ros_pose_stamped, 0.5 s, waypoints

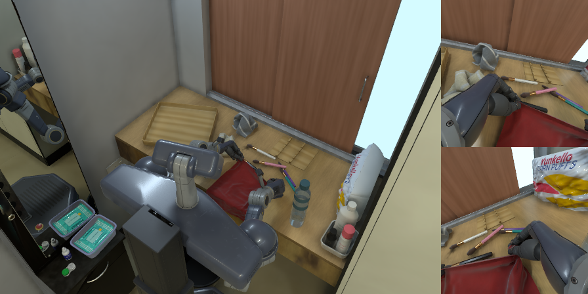R 567 6 859, 49 59 -64, 76 -65 0, 0, tips 16 43 126, 22 53 126, 5 49 126, -12 47 122, -28 49 110. L 608 197 863, 23 -71 -66, -95 -31 0, 0, tips 15 -40 125, 20 -51 126, 3 -48 126, -13 -47 122, -28 -49 110. Base. Camera -453 -498 2235, 55 43 -72, 60 -80 -1
right_pose: {position: {x: 0.5670, y: 0.0065, z: 0.8586}, orientation: {x: -0.822, y: -0.381, z: -0.383, w: 0.178}}
right_gripper: {position: 0.0000}
right_thumb: {thumb_x: 0.0161, thumb_y: 0.0427, thumb_z: 0.1257}
right_index: {index_x: 0.0218, index_y: 0.0527, index_z: 0.1264}
right_middle: {middle_x: 0.0046, middle_y: 0.0492, middle_z: 0.1264}
right_ring: {ring_x: -0.0125, ring_y: 0.0470, ring_z: 0.1220}
right_little: {little_x: -0.0279, little_y: 0.0492, little_z: 0.1096}
left_pose: {position: {x: 0.6079, y: 0.1971, z: 0.8627}, orientation: {x: 0.739, y: -0.535, z: 0.332, w: 0.240}}
left_gripper: {position: 0.0000}
left_thumb: {thumb_x: 0.0147, thumb_y: -0.0400, thumb_z: 0.1253}
left_index: {index_x: 0.0196, index_y: -0.0508, index_z: 0.1257}
left_middle: {middle_x: 0.0032, middle_y: -0.0477, middle_z: 0.1260}
left_ring: {ring_x: -0.0129, ring_y: -0.0466, ring_z: 0.1220}
left_little: {little_x: -0.0278, little_y: -0.0492, little_z: 0.1096}
base: {forward: 0.0000, left: 0.0000, turn_left: 0.000}

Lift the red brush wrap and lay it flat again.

right_pose: {position: {x: 0.5740, y: 0.0055, z: 0.8495}, orientation: {x: -0.797, y: -0.462, z: -0.370, w: 0.123}}
right_thumb: {thumb_x: 0.0175, thumb_y: 0.0695, thumb_z: 0.1142}
right_index: {index_x: 0.0195, index_y: 0.0363, index_z: 0.1203}
right_middle: {middle_x: 0.0049, middle_y: 0.0406, middle_z: 0.1218}
right_ring: {ring_x: -0.0125, ring_y: 0.0476, ring_z: 0.1219}
right_little: {little_x: -0.0277, little_y: 0.0501, little_z: 0.1087}
left_pose: {position: {x: 0.6095, y: 0.1986, z: 0.8545}, orientation: {x: 0.711, y: -0.594, z: 0.333, w: 0.176}}
left_thumb: {thumb_x: 0.0174, thumb_y: -0.0647, thumb_z: 0.1150}
left_index: {index_x: 0.0194, index_y: -0.0358, index_z: 0.1195}
left_middle: {middle_x: 0.0046, middle_y: -0.0403, middle_z: 0.1219}
left_ring: {ring_x: -0.0129, ring_y: -0.0465, ring_z: 0.1220}
left_little: {little_x: -0.0277, little_y: -0.0492, little_z: 0.1096}
